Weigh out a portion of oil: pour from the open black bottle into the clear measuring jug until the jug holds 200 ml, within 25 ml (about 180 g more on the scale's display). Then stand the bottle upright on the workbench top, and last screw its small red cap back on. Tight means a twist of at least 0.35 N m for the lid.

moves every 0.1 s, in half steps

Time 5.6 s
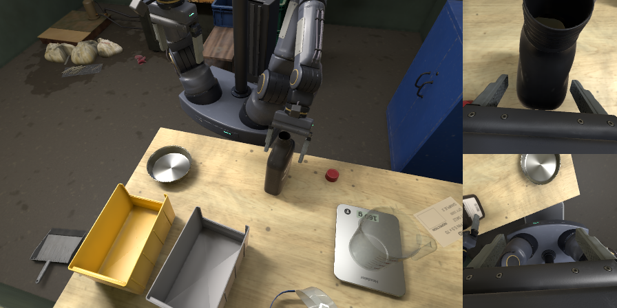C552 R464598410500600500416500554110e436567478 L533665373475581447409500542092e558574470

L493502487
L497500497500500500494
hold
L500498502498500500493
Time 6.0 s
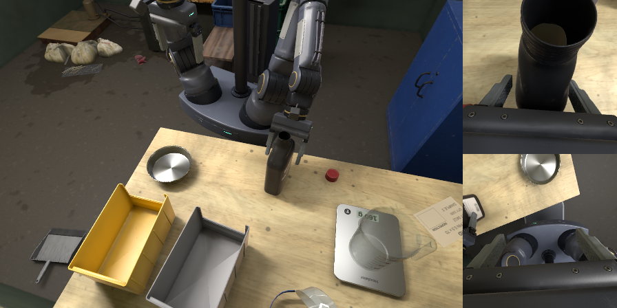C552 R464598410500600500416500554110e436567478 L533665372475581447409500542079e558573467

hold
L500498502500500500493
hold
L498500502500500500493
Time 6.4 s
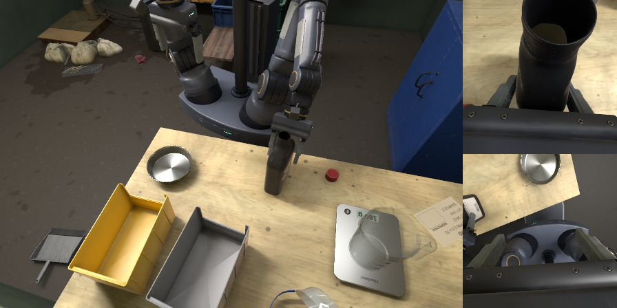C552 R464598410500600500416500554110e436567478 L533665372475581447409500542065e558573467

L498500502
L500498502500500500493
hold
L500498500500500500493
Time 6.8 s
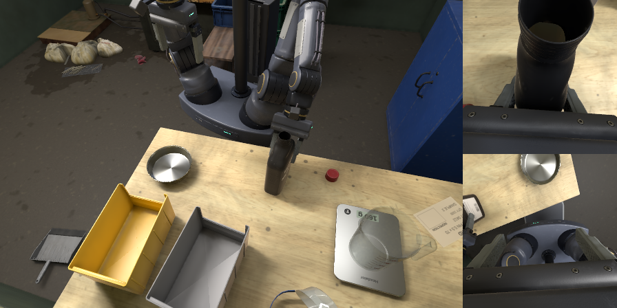C552 R464598410500600500416500554110e436567478 L533665372475581447409500542058e558573467

hold
hold
hold
L500478500500500500493
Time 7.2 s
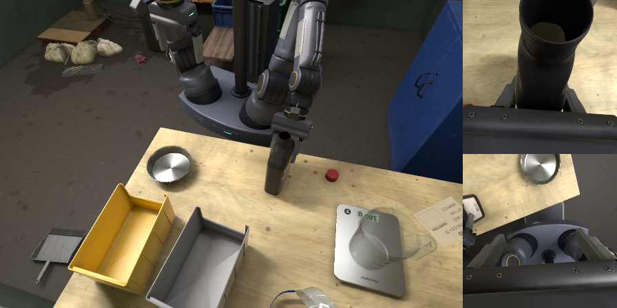C552 R464598410500600500416500554110e436567478 L533665372475581447409500542057e558573467

L503454495500498500504
L505430478497494505500
L508414463498490509500
L512418442499484515500
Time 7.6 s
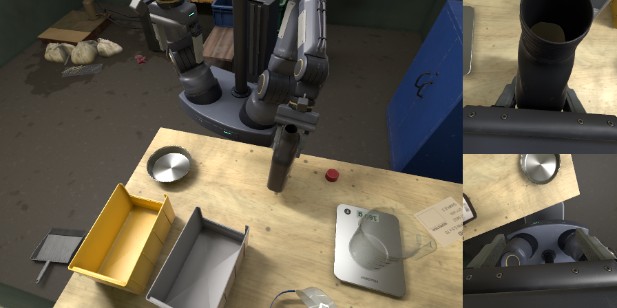C552 R464598410500600500416500554110e436567478 L534651366475581447407495537057e556574470

L517430420498478519500
L521452409500474520500
L523464403501472522500
L523476401501472524500
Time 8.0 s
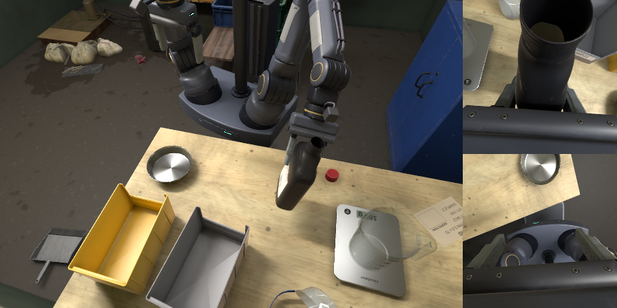C552 R464598410500600500416500554110e436567478 L539642346473578444404480518057e557570455

L523482403499474525500
L525484402499474525500
L524488406500474527500
L525494410500476529500
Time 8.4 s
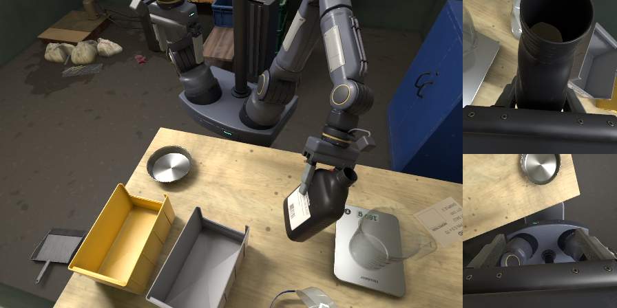C552 R464598410500600500416500554110e436567478 L545641324469574440408461499057e559569435

L526498422501480531500
L524500443499486533500
L523500464496490536500
L518500482496494536500
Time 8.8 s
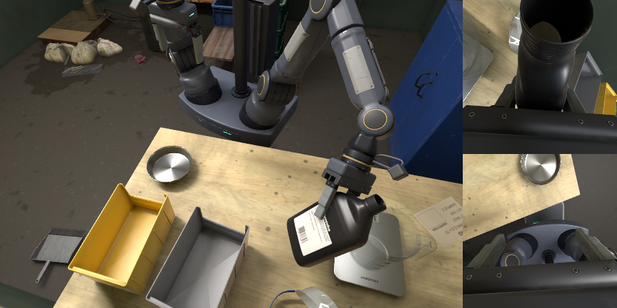C552 R464598410500600500416500554110e436567478 L550643312458565437421439491057e559571419

L514500491496496536500
L509500496494498536500
L504498501493498534500
L501498504493498534500
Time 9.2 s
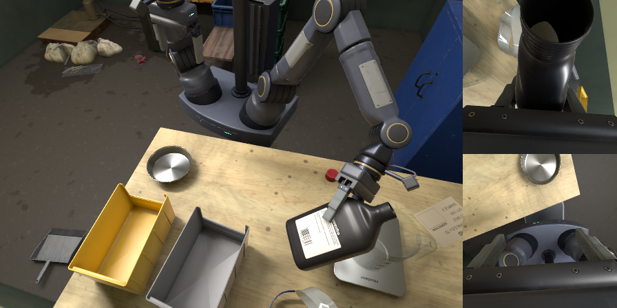C552 R464598410500600500416500554110e436567478 L552644311443550434440421492057e560573412

L500496502494498530500
L500496502495500524500
L499496504496500517500
L499496504496500511500
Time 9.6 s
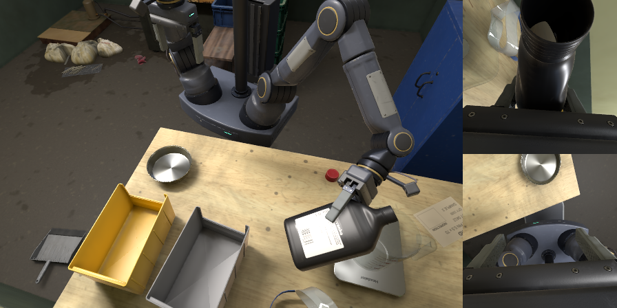C552 R464598410500600500416500554110e436567478 L552645310437539433452412494057e562576408

hold
hold
hold
hold
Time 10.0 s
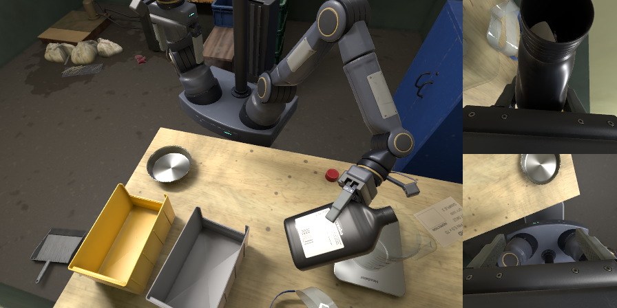C552 R464598410500600500416500554110e436567478 L552645310437539433453412494057e562576407

hold
L499492504
hold
hold
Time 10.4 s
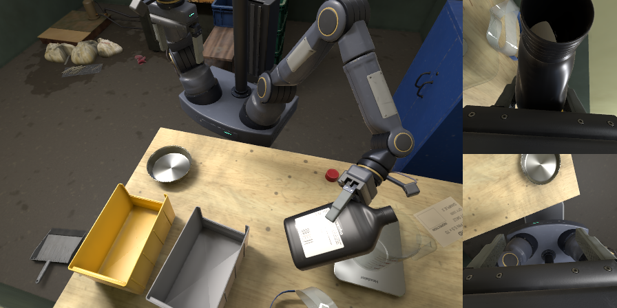C552 R464598410500600500416500554110e436567478 L552645310437539433453412494057e562576407

hold
L497494503498500509500
L495494503497500513500
L495494503495500515500
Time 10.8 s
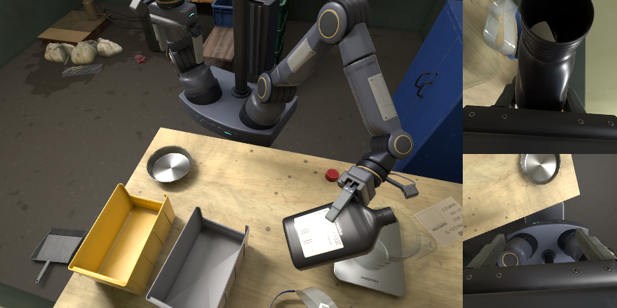C552 R464598410500600500416500554110e436567478 L551645310435536433457410494057e562576406

L495494503496500517500
L497492503496500517500e512510491
L497490503495500515500
L497488503495500515500
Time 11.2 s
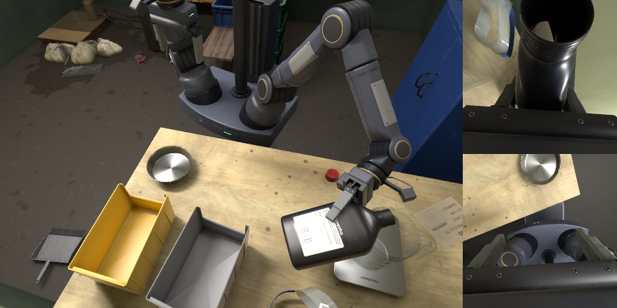C552 R464598410500600500416500554110e436568478 L551645310431526432468405496057e564578404

L497488503496500517500
L497488505496500517500
L497488505496500517500
L498486502496500517500
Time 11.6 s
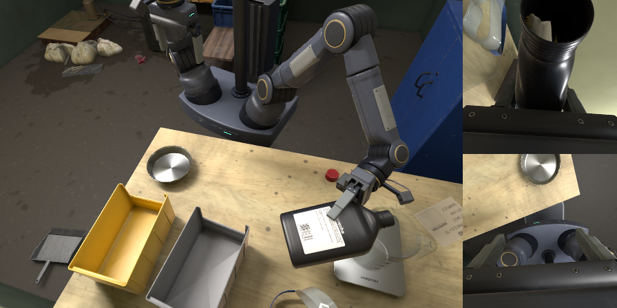C552 R464598410500600500416500554110e436568478 L550643310429517432480402497057e565580402

L498486502497500515500
hold
hold
L499494504497500503500
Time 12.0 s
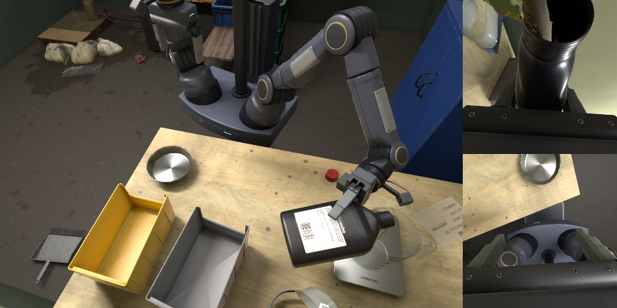C552 R464598410500600500416500554110e436568478 L550643310428513432484401498057e566581401

hold
hold
hold
hold
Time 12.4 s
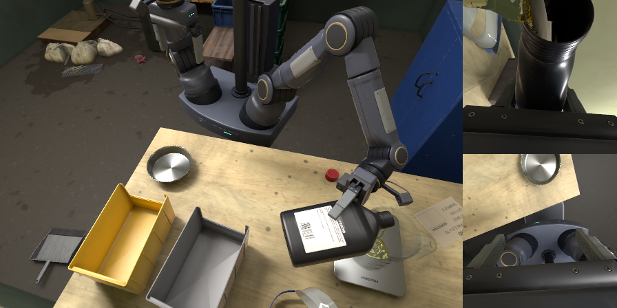C552 R464598410500600500416500554110e436568478 L550643310428513431484401498057e566581401

hold
hold
hold
hold
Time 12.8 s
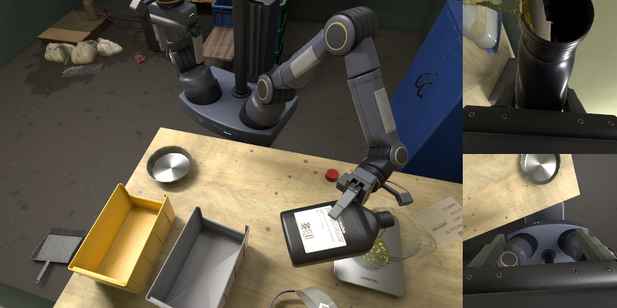C552 R464598410500600500416500554110e436568478 L550643310428513431484401498057e566581401

hold
L498492502499500504500
L498490502
L499490504497500505500
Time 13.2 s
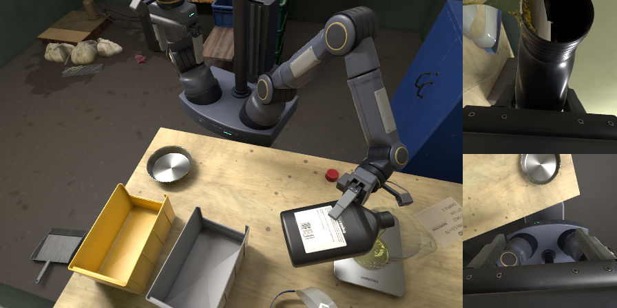C552 R464598410500600500416500554110e436568478 L550642310428512432485401497057e566581401

hold
L499494504497500505500
L498492502
L500492502497500505500
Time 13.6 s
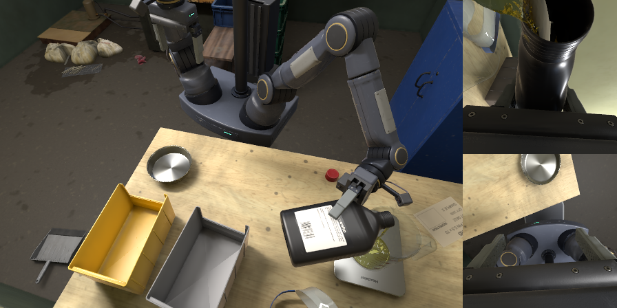C552 R464598410500600500416500554110e436568478 L550642310428511431487401498057e566581401

hold
hold
hold
hold
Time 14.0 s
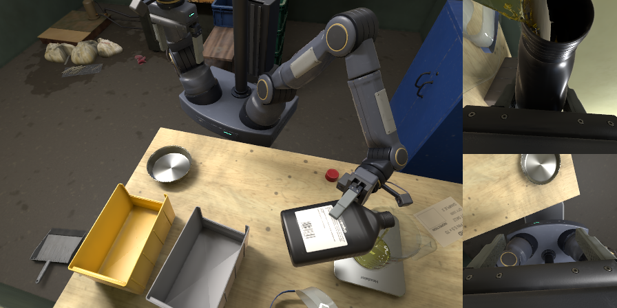C552 R464598410500600500416500554110e436568478 L550642310428510431488401498057e566581401

L499492504
L497490507
L497490507
hold
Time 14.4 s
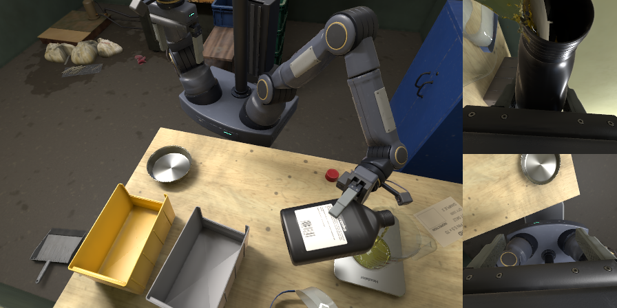C552 R464598410500600500416500554110e436568478 L550641310428510431488401498057e566581401

hold
hold
hold
hold
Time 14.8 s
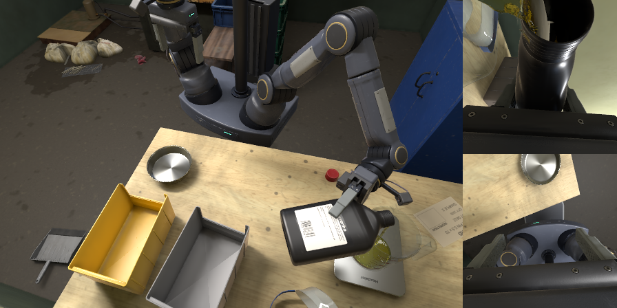C552 R464598410500600500416500554110e436568478 L550641310428510431488401498057e566581401

hold
hold
hold
hold
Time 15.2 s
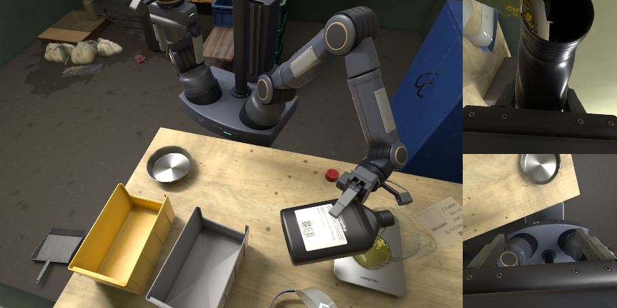C552 R464598410500600500416500554110e436568478 L550641310428510431488401498057e566581401

hold
hold
hold
hold
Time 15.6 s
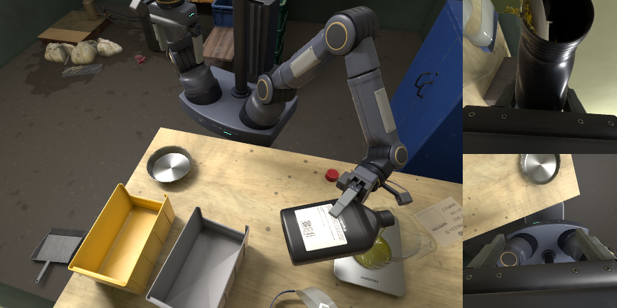C552 R464598410500600500416500554110e436568478 L550641310428510431488401498057e566581401

hold
hold
hold
hold
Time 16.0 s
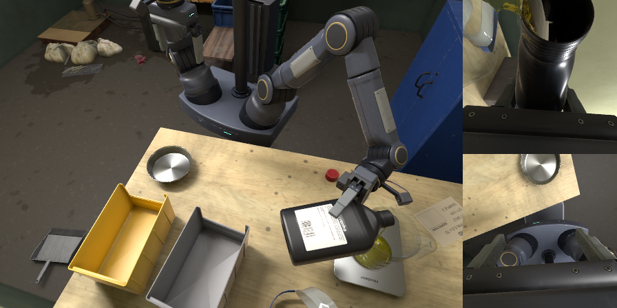C552 R464598410500600500416500554110e436568478 L550641310428510431488401498057e566581401

hold
L499492504
L501490504497500505500
hold
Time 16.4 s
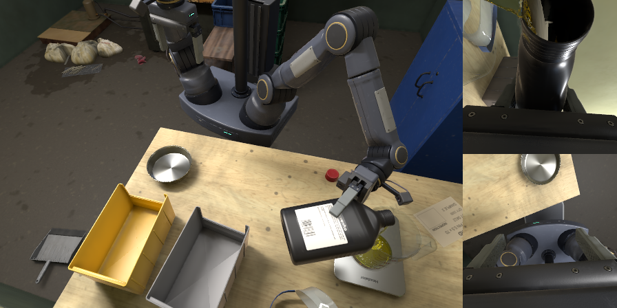C552 R464598410500600500416500554110e436568478 L550641311428509431489401499057e566581401

hold
hold
hold
hold
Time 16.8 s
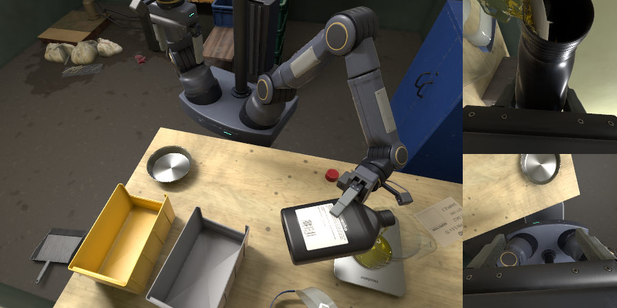C552 R464598410500600500416500554110e436568478 L550641310428509431489401499057e566581401

hold
hold
L499494504498500502500
L499494504499500504500
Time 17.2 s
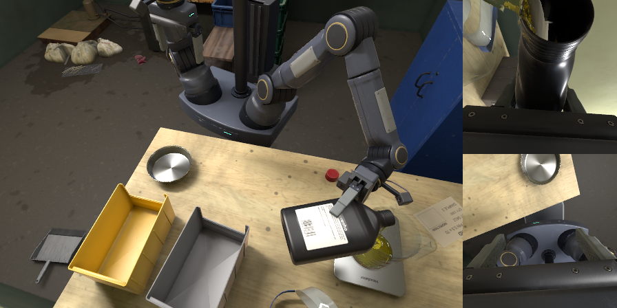C552 R464598410500600500416500554110e436568478 L550641311428508431490401498057e566581401

L498492502497500505500
L498492502
hold
L499496504498500500500
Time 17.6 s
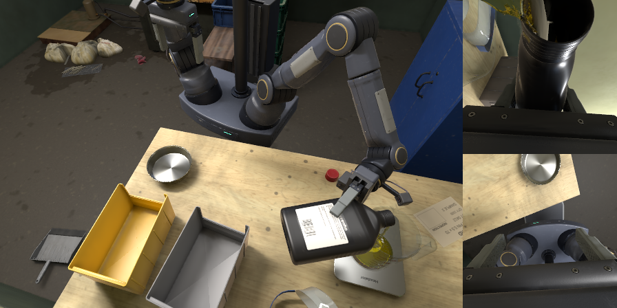C552 R464598410500600500416500554110e436568478 L550640310428507431491400499057e566581401

L499504504499500488500
L501514504502500473500
L503514503503500467500
L503508503501500467500
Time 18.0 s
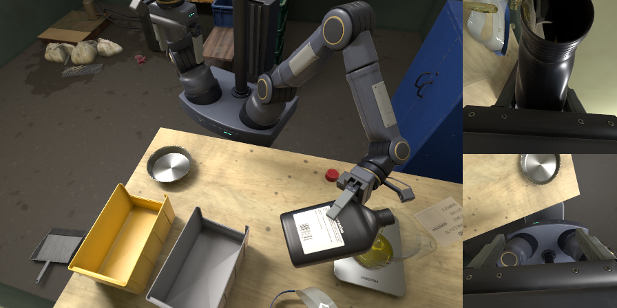C552 R464598410500600500416500554110e436568478 L550644311430522432474404496057e564579404

L507502505501500467500
L510496506502500471500
L507492505500500484500
L503492503497500497500
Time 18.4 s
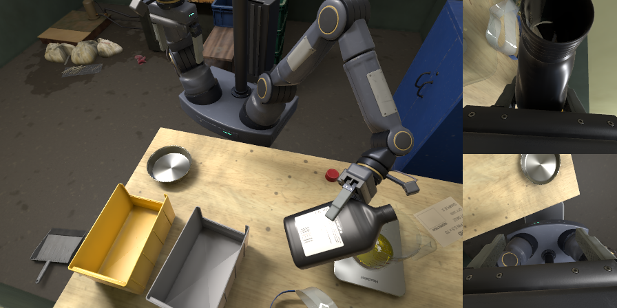C552 R464598410500600500416500554110e436568478 L552644311437539433453412494057e562576408

hold
hold
hold
hold
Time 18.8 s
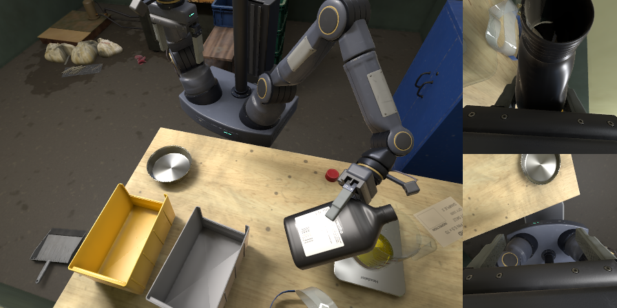C552 R464598410500600500416500554110e436568478 L552644311437538433453412494057e562576408

hold
hold
hold
hold
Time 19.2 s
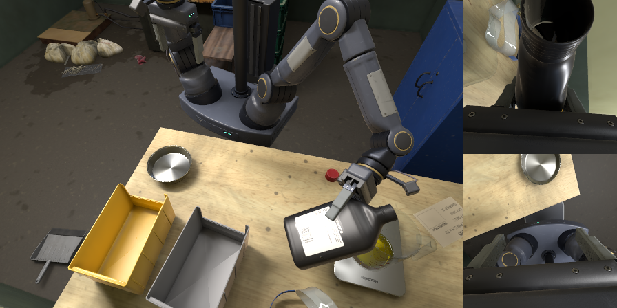C552 R464598410500600500416500554110e436568478 L552644311437538433453412494057e562576408

hold
L497494503499500496500
L495492503499500488500
L491490506500500480500
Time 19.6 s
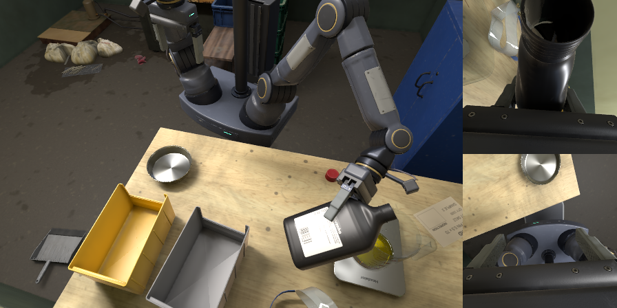C552 R464598410500600500416500554110e436568478 L551644311439542433449414493057e562575410

L488490511502502473500
L485490514501502469500
L483490516499502467500
L478490521499504469500
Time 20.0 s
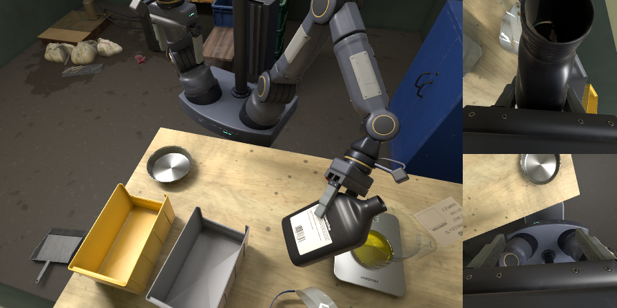C552 R464598410500600500416500554110e436568478 L549644313451557435429430492057e559572417

L473490527501504469500
L466490532501504467500
L460490540499506467500
L455492547499506467500
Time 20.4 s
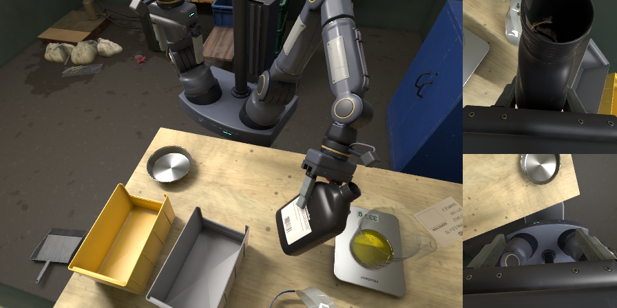C552 R464598410500600500416500554110e436568478 L540643320467571438412454493057e559569427

L450494552499506467500
L438494563499508467500
L432496571497510470500
L428500573497510470500
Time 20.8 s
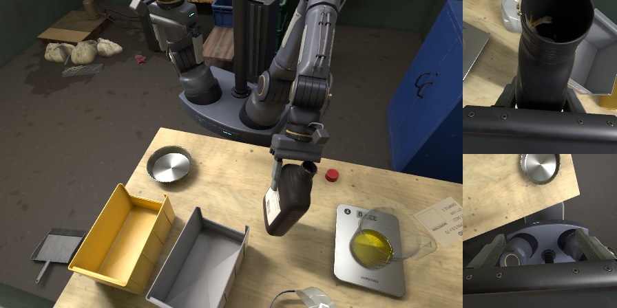C552 R464598410500600500416500554110e436568478 L529643332481577439403475498057e558568438

L428504572500508473500
L428512572501508475500
L433524566498508480500
L443546556499506486500e503502469
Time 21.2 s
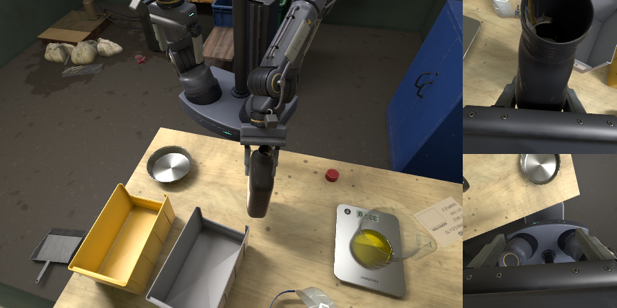C552 R464598410500600500416500554110e436568478 L512649347494580440400496504057e555568442

L460566542500502492500e509506441
L478566521499502496500e508508435
L492556510e507512439
L497536505e506510454
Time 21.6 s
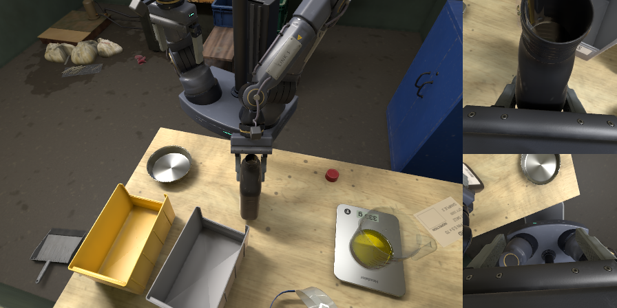C552 R464598410500600500416500554110e436568478 L508662351496581441400499505057e558569428

L499522506e504508470
L501506504e501506485
Le499502494
hold
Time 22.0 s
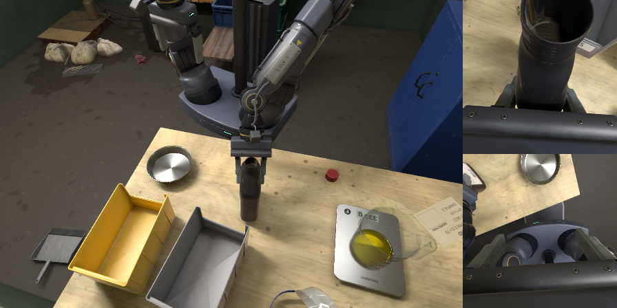C552 R464598410500600500416500554110e436567478 L508665351496581441400499505057e559570424

hold
hold
L499494504498500498500
L500498502500500498536
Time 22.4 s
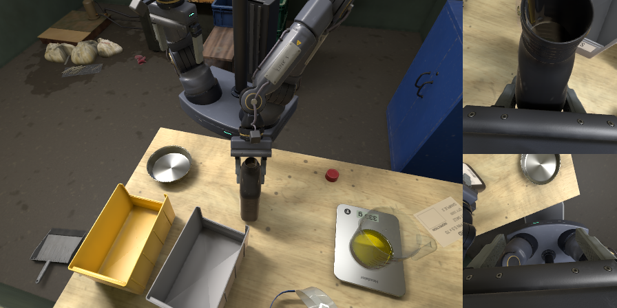C552 R464598410500600500416500554110e436567478 L508665351497581441400500505057e559570424

L500498502
hold
L501496504
hold
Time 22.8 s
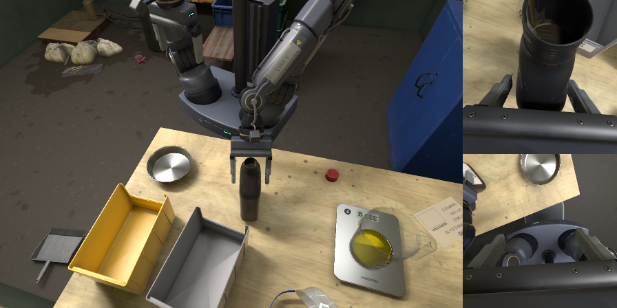C552 R464598410500600500416500554110e436567478 L508665351497581441400500505092e559570424

hold
hold
hold
L501494514
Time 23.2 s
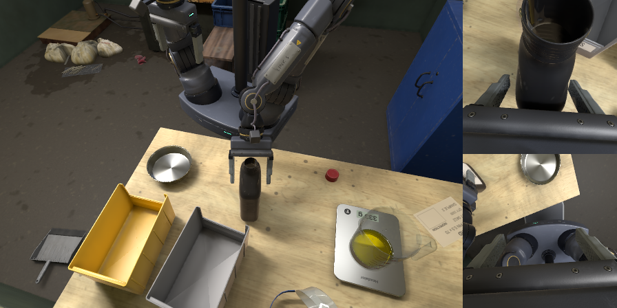C552 R464598410500600500416500554110e436567478 L508665351497581441400500505093e559570424

L504484534
L511468557504496499500
L521456577510490500500
R508506498496498501500 L537458576515486503500
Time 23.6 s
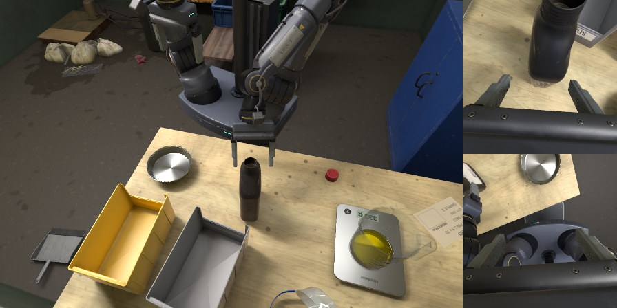C552 R464598410500600500416500554110e436567478 L510659362499583444400500501093e561569439

R520518487488496503500 L559466561522480505500
R535532474481492506500 L577478540528476508500
R549544462476488510500 L585488524530476508500
R557552454472486510500 L595498511528476506500
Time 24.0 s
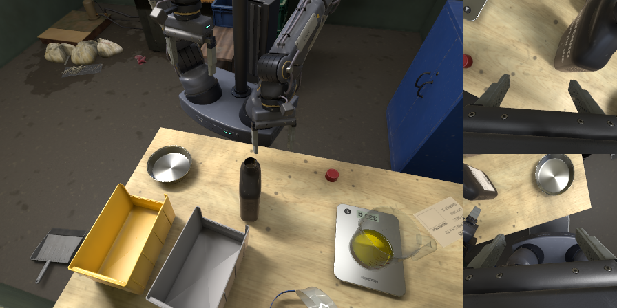C552 R473606404495599485412503547110e437567479 L528654372502593462402495483093e565572456

R557554454469486509500 L602506506528476506500
R555554455467486509500 L603514503526476506496
R553554455467486509500 L604522499526476504500
R552552456467486509500 L600530498523478503493
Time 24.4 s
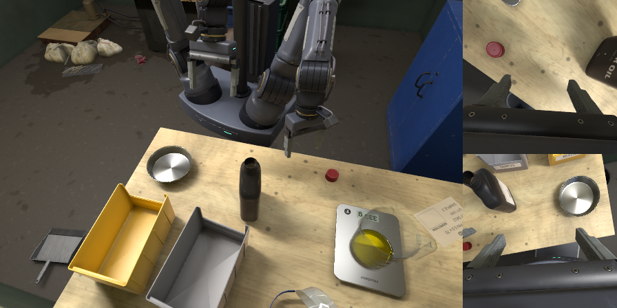C552 R485618394491592462407507537110e441567478 L550658372502598481406495465085e563572456

R552554456467486509500 L600536498521480503496
R552556456468486511500 L598540497519482502495
R548554456468486511500 L591542496517484502500
R546556457467486509500 L579538497515486503496
